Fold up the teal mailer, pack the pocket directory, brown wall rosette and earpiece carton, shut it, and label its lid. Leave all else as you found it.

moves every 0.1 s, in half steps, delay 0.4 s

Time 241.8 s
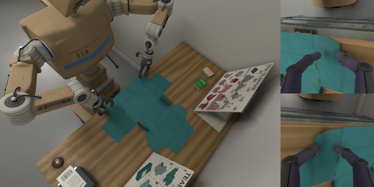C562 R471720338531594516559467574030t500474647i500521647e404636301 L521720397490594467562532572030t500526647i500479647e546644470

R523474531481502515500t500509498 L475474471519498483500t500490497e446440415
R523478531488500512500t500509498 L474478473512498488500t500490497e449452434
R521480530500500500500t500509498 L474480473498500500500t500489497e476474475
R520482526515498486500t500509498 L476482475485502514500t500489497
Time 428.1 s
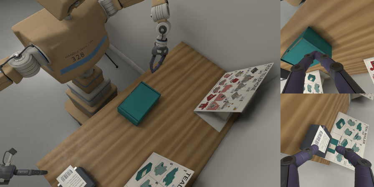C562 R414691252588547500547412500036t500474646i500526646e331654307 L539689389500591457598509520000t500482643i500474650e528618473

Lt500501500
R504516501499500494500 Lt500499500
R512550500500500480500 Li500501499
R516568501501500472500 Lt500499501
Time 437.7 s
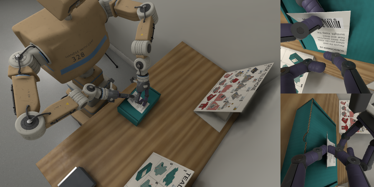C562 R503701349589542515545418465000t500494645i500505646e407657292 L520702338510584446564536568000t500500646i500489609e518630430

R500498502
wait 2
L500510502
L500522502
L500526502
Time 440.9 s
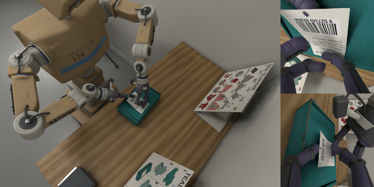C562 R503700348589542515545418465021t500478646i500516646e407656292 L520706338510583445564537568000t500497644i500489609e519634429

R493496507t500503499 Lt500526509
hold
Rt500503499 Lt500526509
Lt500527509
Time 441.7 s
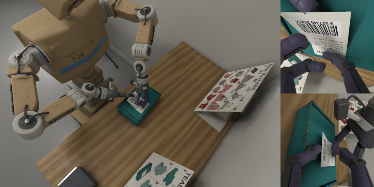C562 R502700349589542516545418465018t500482646i500516646e406656292 L520706338510583445564537568000t500498645i500489609e519634429

Lt500528509
Rt500500499 Lt500529509
R497496504t500499499
hold
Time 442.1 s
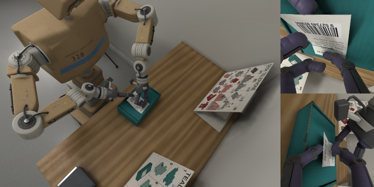C562 R502700349589542516545418465015t500484646i500516646e406656292 L520706338510583445564537568000t500499646i500489609e519634429

Rt500500501 Lt500530509
Rt500500501 Lt500530508
hold
hold
hold
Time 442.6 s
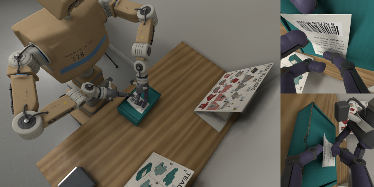C562 R501700349589542516545418465016t500483645i500516646e406656292 L520706338510583445564537568000t500499646i500489609e519634429

Lt500528508
hold
Rt500496500i500505500
R497496504t500484500i500517500 Lt500527508
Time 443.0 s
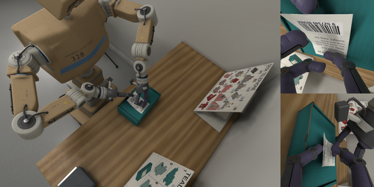C562 R501700349589542516545418465016t500483646i500516646e406656292 L520706338510583445564537568000t500500646i500489609e519634429

Rt500474500i500527500
R495494505
R491494504 L504520509
R478490498508488499500t500493500e458496486 L504502509t500526509
R462486485516478499500e420498479 L502480511
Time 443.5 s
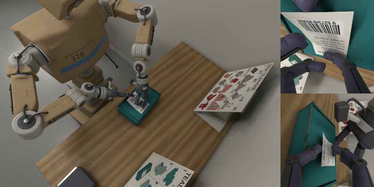C562 R501699349589542516545418465026t500478646i500520646e406656292 L520706337510583445564537568000t500500645i500489609e519634429

R451478469521476498500t500494499 L484478519
R447472458520480500500t500499499 L466492532t500516505
R447470444517486505500t500501500 L470514529
R446470431514494513500 L487534518t500502501
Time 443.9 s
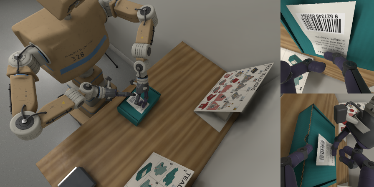C562 R498698349588541522547419464068t500458646i500542646e398655289 L520705338510583446564537568000t500506648i500489609e518632429

R447470421512498514500 L496540509t500502501
R446470417513498517500 L493538507t500502501
R446472415513498517500 L489514502t500505502
R448472419512500514500 L487490502e494488499
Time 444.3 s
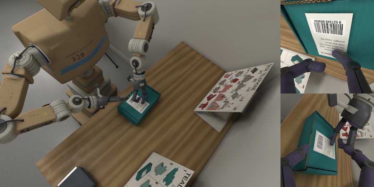C562 R487693339584539538553426459071t500456646i500543646e377652287 L516703342511583445564536568010t500516652i500489609e520631432

R465478449508500510500 L473484515t500507503
R485488483 L462490532t500506503
L470510529t500496499
L487528514t500489496
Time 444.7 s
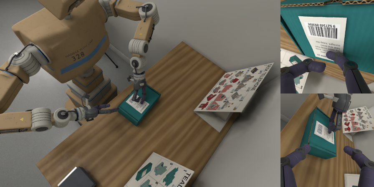C562 R477688324580544542560434454070t500456646i500543646e365650289 L516705343512583445564536568001t500506648i500489609e520632432

L497532506t500492497
L496524501t500495498
L496498501t500500501
L493474503t500502502
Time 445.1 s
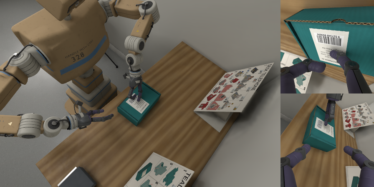C562 R472685317578545544563439452070t500456646i500543646e361649290 L510704346511583446564536568003t500508650i500489609e521631433

L481468515t500503502
L466482530e499482508
L471510527e500496502
L488530512
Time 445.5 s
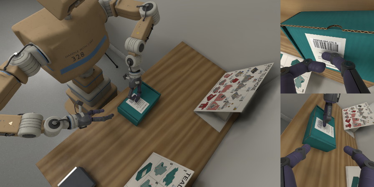C562 R473686317578545544563439452070t500456646i500543646e361649290 L510707346511584446564536568000t500497644i500489609e521632433

L497530504
L500518502
L500514502t500504502
L498508502t500506503
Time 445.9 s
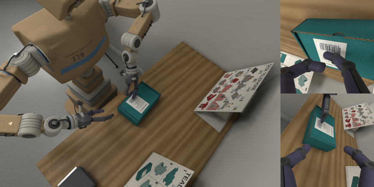C562 R472685317578545544563439452070t500456646i500543646e361649290 L505705350511584446564536568000t500500646i500489609e521630434

L496488501t500507504
L497462504t500509504
L514442525t500507504
L529436550498500498500t500501500
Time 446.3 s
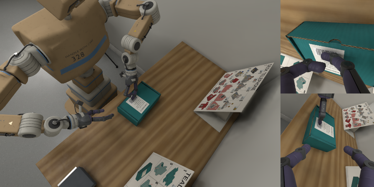C562 R473685317578545544563439452070t500456646i500543646e361649290 L506707350511583446563536568000t500494643i500489609e521631434

L544448573496500497500t500498499
R499496504 L553464587496498497500e534482594
L560472596496498497500t500498499e532490603
L560472596497498495500e527496609
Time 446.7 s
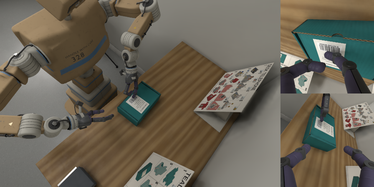C562 R473686317578545544563439452070t500456646i500543646e361649290 L507699353511584446564536568000t500503648i500489609e523625440

L560474596e520504611
L558476596499500496500e512510612
L560474596499500496500e503512614
L554476591498500498500
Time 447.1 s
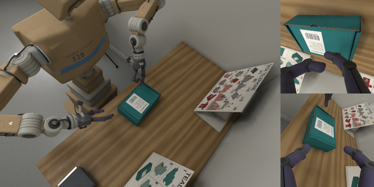C562 R473685317578545544563439452070t500456646i500543646e361649290 L518692371513581444564537568000t500501646i500489609e530622463

L537482562498498498500
L514492525
hold
hold
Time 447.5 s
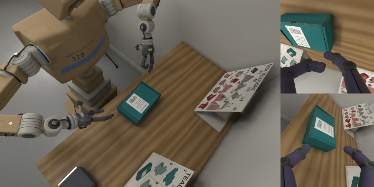C562 R473685317578545544563439452070t500456646i500543646e361649290 L531687391516580442565536567000t500500646i500489609e530625487

hold
hold
Lt500502501i500499503
Lt500519506i500492519
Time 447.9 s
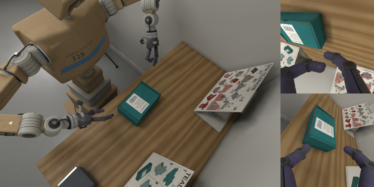C562 R473685317578545544563439452070t500456646i500543646e361649290 L534686396517580442564536568000t500500646i500489609e530626490

Lt500545507i500469536
Lt500563501i500446534
Lt500550497i500449520
Lt500534492
Li500483499
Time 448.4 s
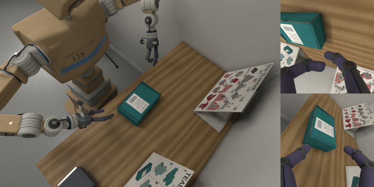C562 R473685317578545544563439452070t500456646i500543646e361649290 L534686396517580442564536568008t500510650i500486620e530626490

Lt500507497i500493499
hold
hold
hold
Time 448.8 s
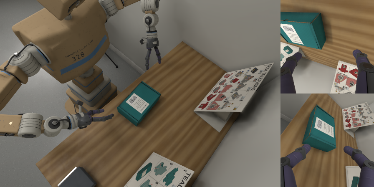C562 R473685317578545544563439452070t500456646i500543646e361649290 L534686396517580442564536568122t500570648i500432648e530626490

hold
hold
hold
hold
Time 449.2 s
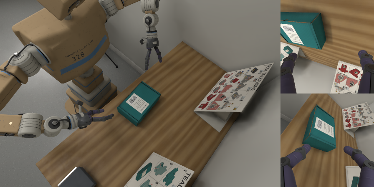C562 R473685317578545544563439452070t500456646i500543646e361649290 L534686396517580442564536568126t500574646i500427647e530626490

hold
hold
hold
hold
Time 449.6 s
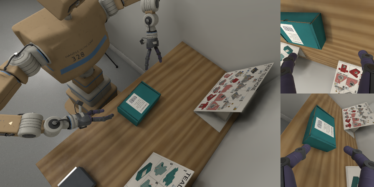C562 R473685317578545544563439452070t500456646i500543646e361649290 L534686396517580442564536568126t500574646i500427647e530626490

hold
hold
hold
hold
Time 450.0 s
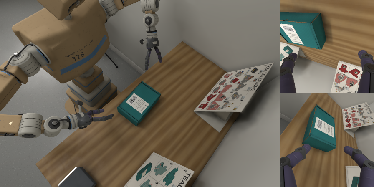C562 R473685317578545544563439452070t500456646i500543646e361649290 L534686396517580442564536568126t500574646i500427647e530626490

done
